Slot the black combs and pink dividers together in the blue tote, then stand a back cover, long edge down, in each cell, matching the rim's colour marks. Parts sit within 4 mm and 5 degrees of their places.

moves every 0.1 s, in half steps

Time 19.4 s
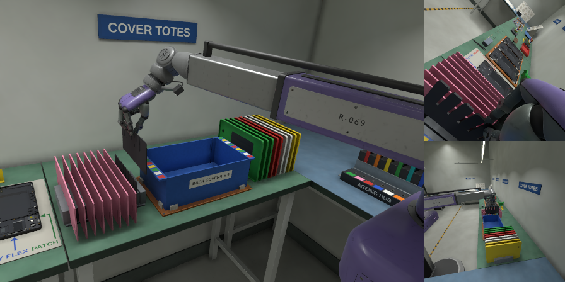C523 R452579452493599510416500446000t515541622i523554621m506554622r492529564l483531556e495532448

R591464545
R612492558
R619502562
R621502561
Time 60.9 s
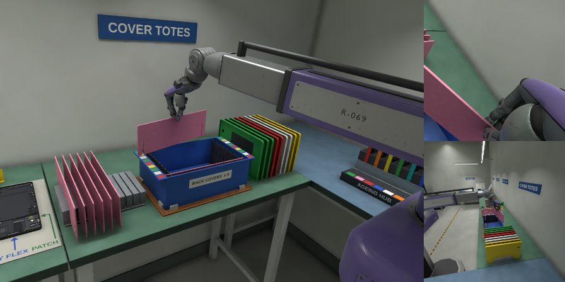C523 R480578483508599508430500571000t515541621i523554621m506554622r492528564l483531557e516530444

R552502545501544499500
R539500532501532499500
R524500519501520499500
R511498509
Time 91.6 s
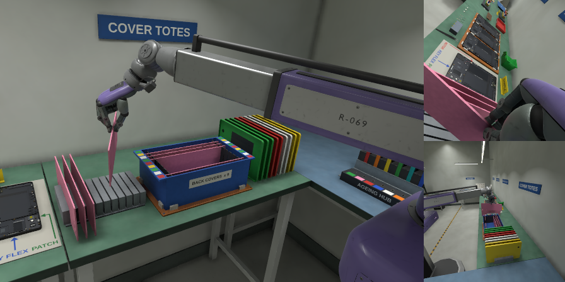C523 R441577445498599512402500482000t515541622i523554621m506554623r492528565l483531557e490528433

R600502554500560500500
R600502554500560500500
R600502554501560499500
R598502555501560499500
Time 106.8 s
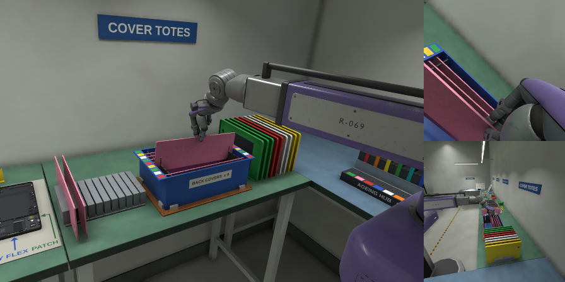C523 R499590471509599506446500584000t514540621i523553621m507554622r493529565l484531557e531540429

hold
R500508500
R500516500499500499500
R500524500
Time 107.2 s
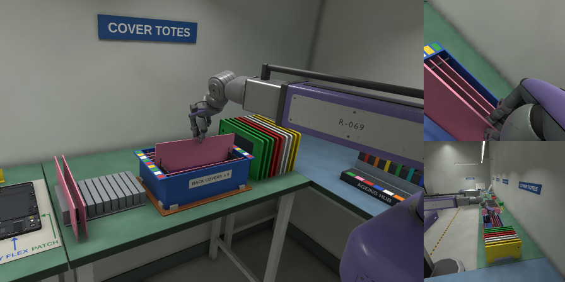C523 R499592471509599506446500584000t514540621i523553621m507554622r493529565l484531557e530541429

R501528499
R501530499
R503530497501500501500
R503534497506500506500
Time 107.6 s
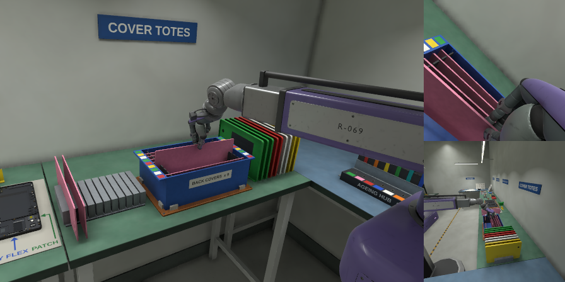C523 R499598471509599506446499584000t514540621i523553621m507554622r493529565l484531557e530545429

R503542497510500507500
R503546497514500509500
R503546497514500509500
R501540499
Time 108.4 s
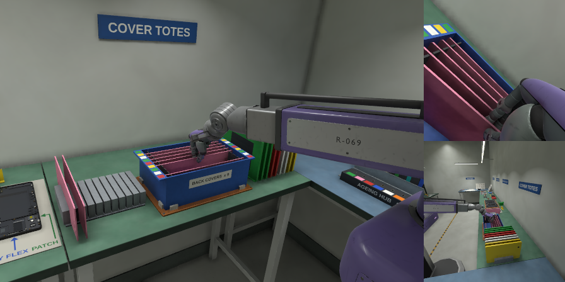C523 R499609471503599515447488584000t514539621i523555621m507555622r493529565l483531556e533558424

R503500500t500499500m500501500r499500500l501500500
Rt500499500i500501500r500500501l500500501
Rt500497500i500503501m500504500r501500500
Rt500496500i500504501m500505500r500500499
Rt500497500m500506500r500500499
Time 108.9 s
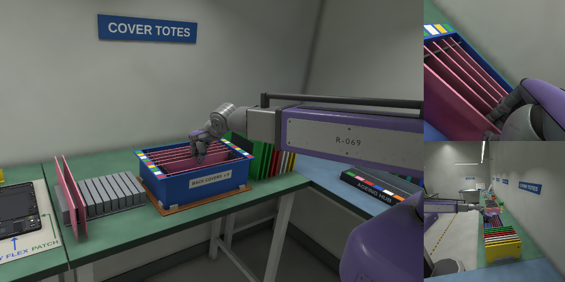C523 R499609471503599515447488584007t514536621i523558622m507557621r493529565l483531557e533558424

Rt500499500m500506501
R503490500
R501474501m501505502
R489458494500494500500t501502501i501499500m500500502r499502513l499502514
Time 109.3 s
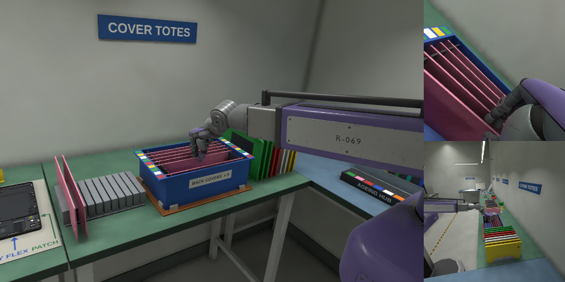C523 R499606471503599515447488584010t514535621i523559622m507562623r493529566l483531557e534556424

R466450483501482499500t502503500i500499500m499499500r499502512
R437460467500466497500t502509497i500496499m499496498r499502507l500501509
R410476453499450496500t501500500i501500500m500499500r499501503l500501504
R393492445499442496500t500498501i500501500m500499501
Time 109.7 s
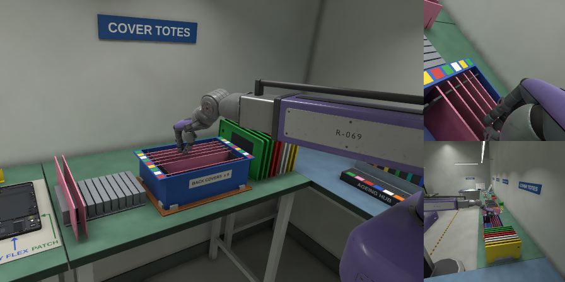C523 R485600464501599516427490567003t515540621i524557622m506559622r491531578l482532569e527550423

R389498443500438497500m500499501
R388498442500438497500m500499500
R388498442497438497500
R388498442497438497500
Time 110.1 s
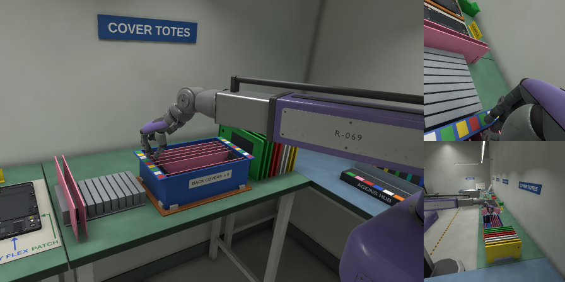C523 R462600452498599515405494531006t515537622i523559622m506558623r491531579l482532570e513549424

R386498443497438497500
R389496443499438496500
R388496442499438496500
R388496442497438497500
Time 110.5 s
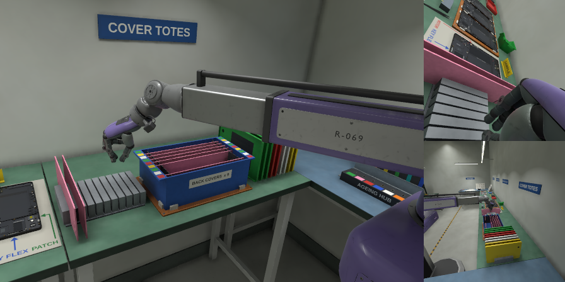C523 R439599441496599514401498489006t515537622i523559622m506558623r491531579l482532570e492548426

R389498443497438497500
R395502446497442497500
R402508451499446499500
R423516461499458499500
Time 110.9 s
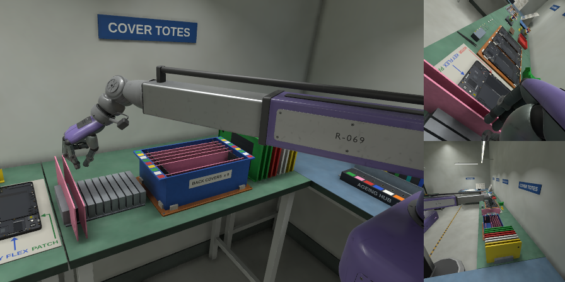C523 R418600430494599511412500452006t515537622i523559622m506558623r491531579l482532570e468548429

R458528477499476499500
R485528490
hold
hold
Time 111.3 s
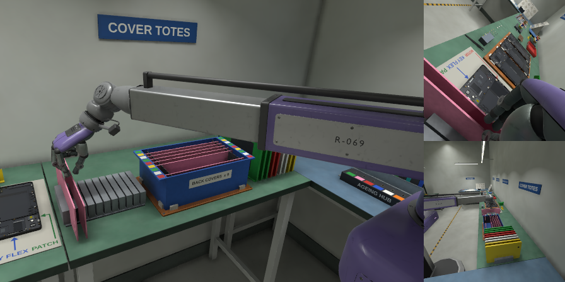C523 R414605428494599510416500446006t515537622i523559622m506558623r491531579l482532570e461552429

hold
R503498500
R503500500
R501506501
R501512501500498500500
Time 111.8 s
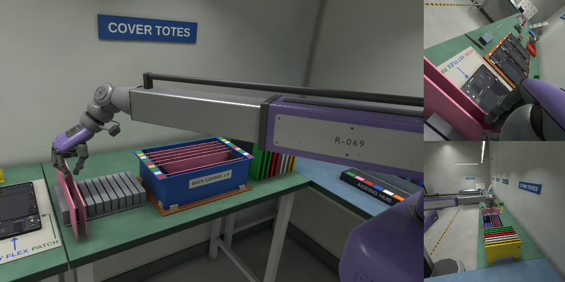C523 R414606428494599510416500446006t515537622i523559622m506558623r491531579l482532570e461553429

R501514501
R501514501t500502500i500504501m500498500
R503514500t500505500i500501500m500495500
R503512500t500505500
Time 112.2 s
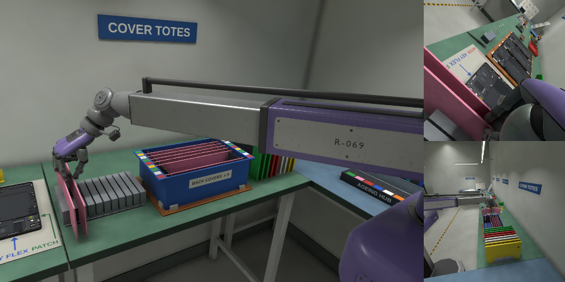C523 R414609428494599510416500446003t515539622i523560622m506555623r491531579l482532570e460556430

R503506500t500505500i500498500m500495500
Rt500500499m500500499
Rm500501499
Ri500498500
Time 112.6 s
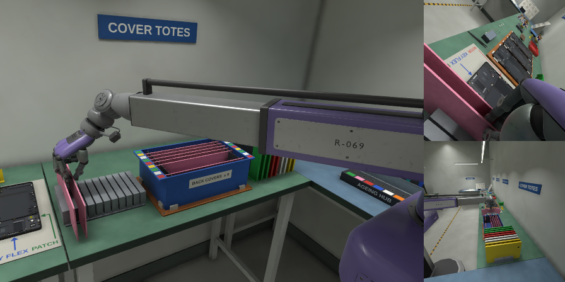C523 R414610429494599510416500446003t515539622i523559622m506555623r491531579l482532570e461557430

Ri500496499
hold
Rt500499500i500496499
hold
Ri500502500
Rt501507498i500499500m500498499r500500498l501500500
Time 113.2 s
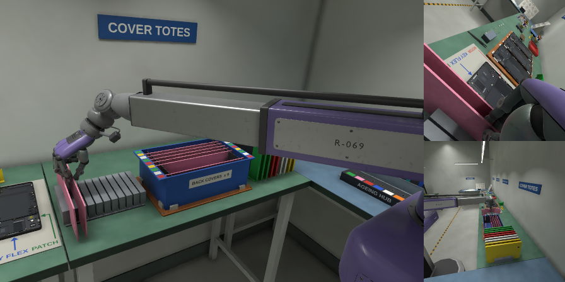C523 R414610429493599510416500446002t515538622i524556621m506555622r491531579l482532570e461557430

Rt502513495i499496499m499495498r500499496l501499497
Rt502516493i499493498m499493497l501499496
Rt502516493i498493498m499492496r500499496l502499496
Rt502517493i498493498m500491496r500499496l502500496
Rr500499496l501500496
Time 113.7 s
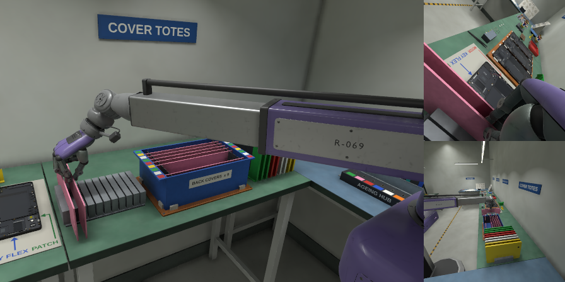C523 R414610429494599510416500446000t515541621i523554621m506554622r491530574l483531564e461557430

Rr500499496l501499496
Rr500499496l501499496
Rr500499496l501500496
Rr500499496
R503496500r500499496l500500498
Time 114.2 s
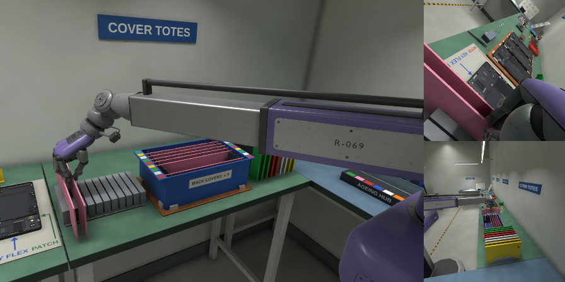C523 R414610429494599510416500446000t515541621i523554621m507554622r492528569l484531559e460557430

R503482500r500500496l500500498
R503464500
R501436499
R503414497r500500497
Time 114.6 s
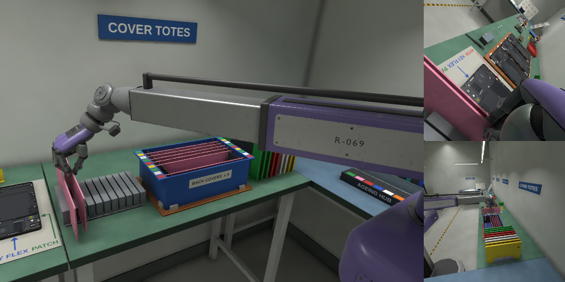C523 R414604429494599510416500446000t515541621i523554621m507554622r492528566l483531556e461551430

R504396499
R506394500500502500500
R518402507500510500500
R538412516500518500500
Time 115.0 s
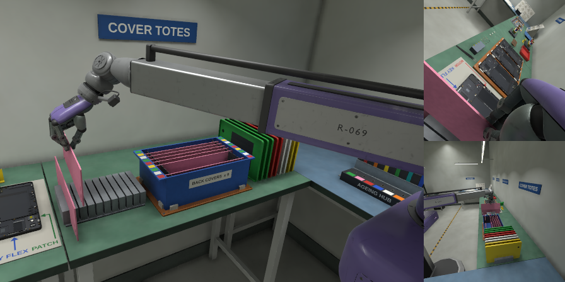C523 R415584429494599510415500448000t515541621i523554621m507554622r492528565l483531556e462534429

R573442529500534500500
R600476540500550500500
R615498547500558500500m498490495r500501498
R617502548500560500500
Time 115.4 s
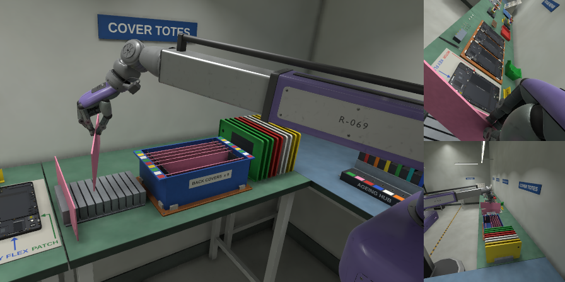C523 R432577436497599511403500476000t515541621i523554621m507554622r492528565l483531556e481528428

R618502550500560500500
R620502551500560500500
R618502550501560499500
R618502550501560499500
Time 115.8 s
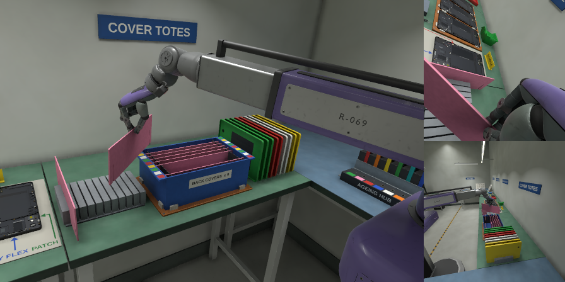C523 R456578446501599511401500517000t515541621i523554621m506554622r492529564l483531556e503529425

R618502550501560499500
R617502551501560499500
R618502550501560499500
R618502550501560499500
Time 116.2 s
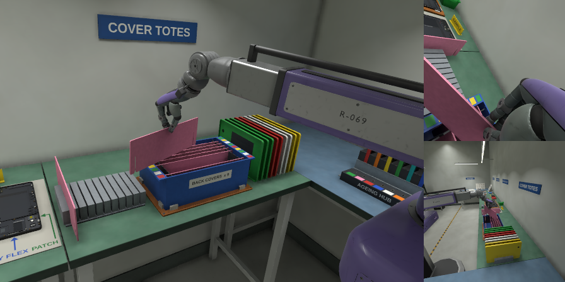C523 R479578457506599510417499556000t515541621i523554621m506554622r492529564l483531556e521530423

R610502547500556497500
R598500544500550497500
R574500534500538497500t501517492i500494498m500491495
R553500523501526499500
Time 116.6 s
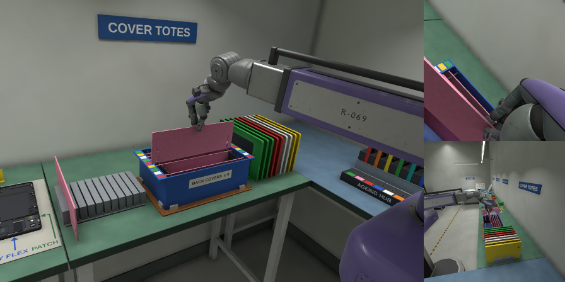C523 R499579465509599506441500580000t515541621i523554621m506554622r492529564l483531556e532530424

R528500512501514499500
hold
hold
hold
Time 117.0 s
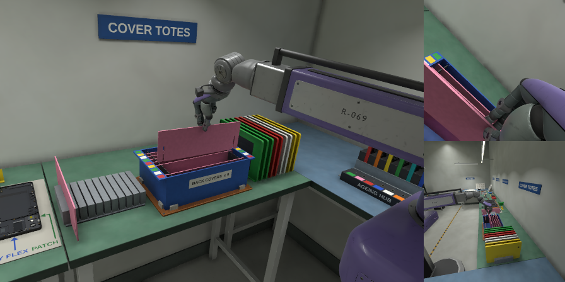C523 R502579466510599506446500584000t515541621i524554621m507554622r492529564l483531556e533530424

hold
R503508503500500497500
R503516503
R503522503500500497500
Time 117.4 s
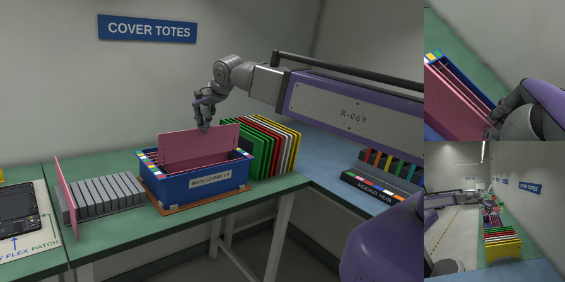C523 R502581467511599506446501584000t515541621i524554621m507554622r492529564l483531556e533532424

R503524500
R503528500
R503530500
R503532500
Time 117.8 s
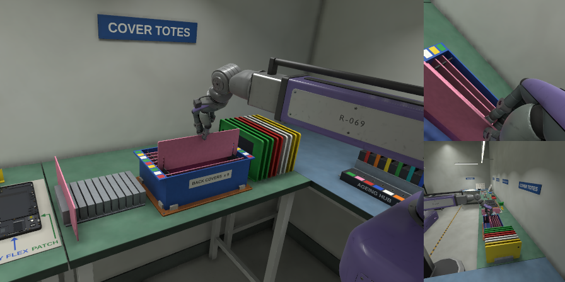C523 R502587467512599507446501584000t515541621i524554621m507554622r492529564l483531556e532536424

R503530500
R501520499
hold
hold
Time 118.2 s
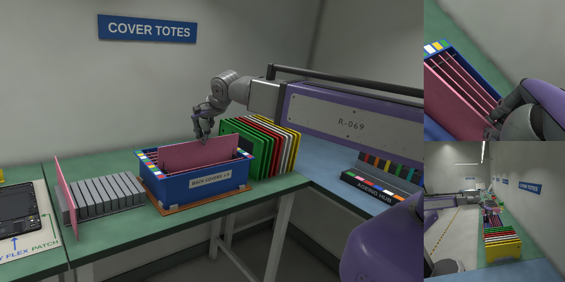C523 R502591466512599507446501584000t515541621i524554621m507554622r492529564l483531556e532540424

hold
R503506500500498500500
R503514500
R503522500500498500500
R501526501
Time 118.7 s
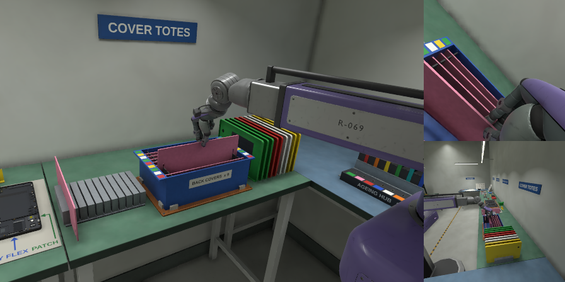C523 R502593466512599507445501583000t515541621i524554621m507554622r492529564l483531556e532542424

R501528501
R503528500501500501500
R501534499506500506500
R503542497511500509500
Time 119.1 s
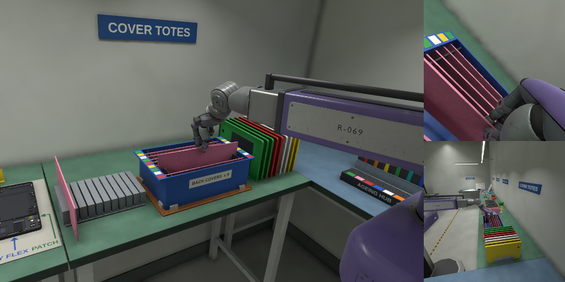C523 R502599467511599508445499583000t515541621i524554621m507554622r492529564l483531556e533547424

R503546497514500509500
R503544497513500507500
R501538499508500506500
R501530499t501512495i499496499m499492496r500500499
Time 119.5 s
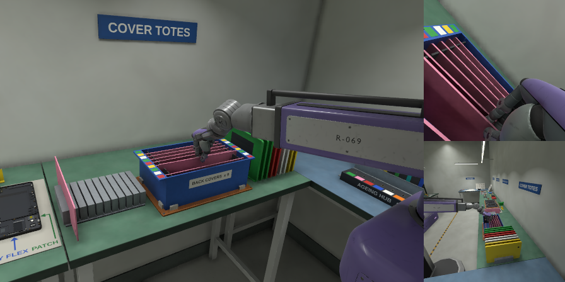C523 R502607467506599516445490583000t515541621i524554621m507554622r492529564l483531556e536556420

Rt500504499i500499500m499497499
Rt500499500i500501500m500501500r499500500l499500500
R501500499r499500500l500500499
Ri500501500r500500499l501500500
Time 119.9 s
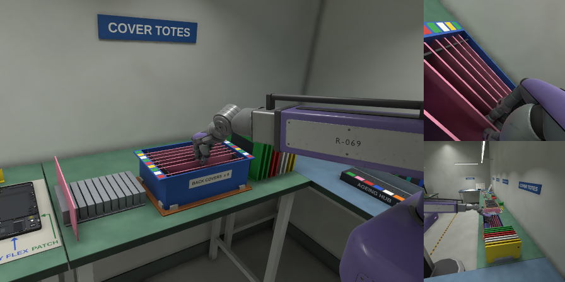C523 R502609466505598516445489583001t515539622i524555621m507555622r492529564l483531555e536558420

R501498499t500499500m500501500r501500500l501500500
R503498500t500497500i500503501m500503500
Rt500495500i500506501m500506500r500500503l500500504
Rm500507500r499499505l500500506
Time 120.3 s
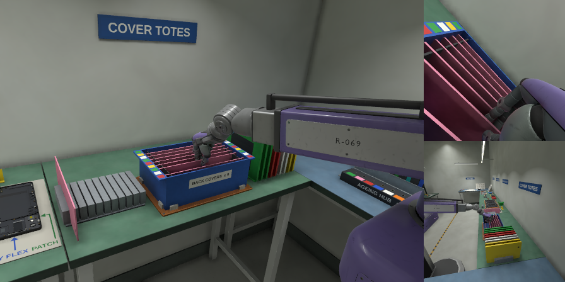C523 R502609466505598516445489583008t514536622i524560622m507558622r492529566l483531557e536557420

Rm499507501r499502509l499501510
R501490501m499507501r499502507l499500506
R501474501m499507502r500501504
R487458496500492500500t501503500i500497499m500500501r500502505l500501507
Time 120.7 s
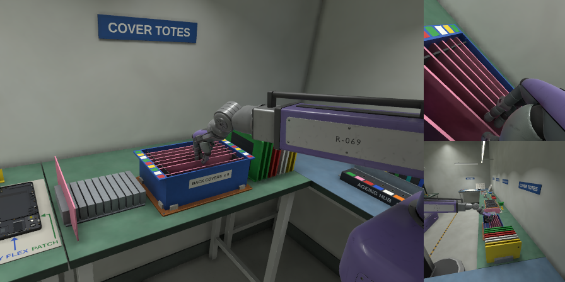C523 R502606466505598517445489583014t514534622i524562623m506564622r492530574l482531564e536556420

R465450484500482500500r500501504
R433460468499466499500
R403476455499452496500i499500500m500496500l500501502
R385492447499444496500i500501501
